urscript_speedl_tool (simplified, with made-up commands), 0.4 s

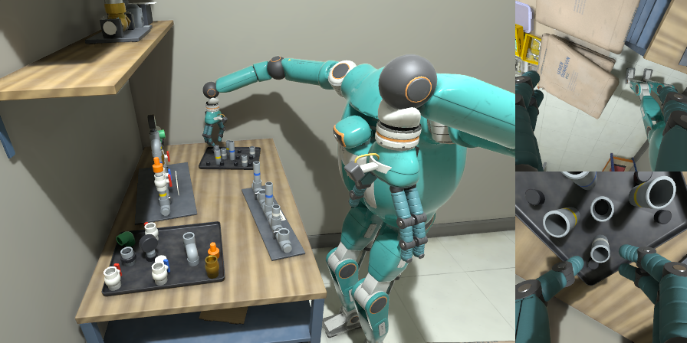R -211 666 1485, -1 100 -1, -62 -1 -79, 38, tips 0 -28 146, 12 27 147, -12 27 146. L 196 367 471, 0 100 0, -37 0 93, 126, tips 0 75 145, 12 -74 147, -12 -74 147. Base. Camera 745, -1 49 87, 100 3 0

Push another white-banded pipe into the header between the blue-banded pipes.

right: speedl(in_tool([0.001, -0.007, 0.037, 0.01, 0.01, 0.03]), a=5)
right: rq_move(178)
right: set_thumb([0.000, 0.000, 0.000])
right: set_index([0.000, 0.000, 0.000])
right: set_middle([0.000, 0.000, 0.000])
left: speedl(in_tool([0.000, 0.000, 0.000, 0.00, 0.00, 0.00]), a=5)
left: rq_move(0)
left: set_thumb([0.000, 0.000, 0.000])
left: set_index([0.000, 0.000, 0.000])
left: set_middle([0.000, 0.000, 0.000])
set_base([0.000, 0.000, 0.000])
